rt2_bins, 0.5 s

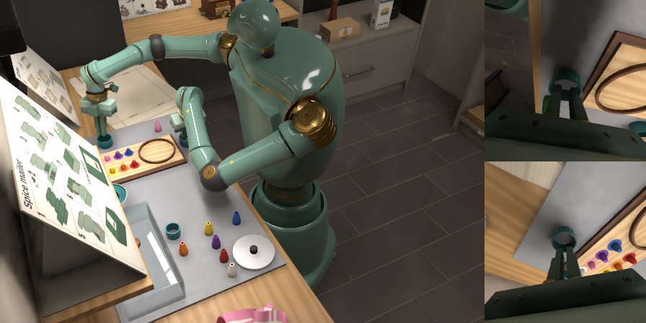R 591 -308 73, 13 16 -98, -76 65 0, 7. L 323 -188 46, -1 -34 -94, 100 -1 -1, 15. Base. Camera 729 1056 1084, -33 -66 -67, -89 45 0

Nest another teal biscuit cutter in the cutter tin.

0 128 128 128 128 128 128 235 128 128 121 128 128 128 180 128 128 128
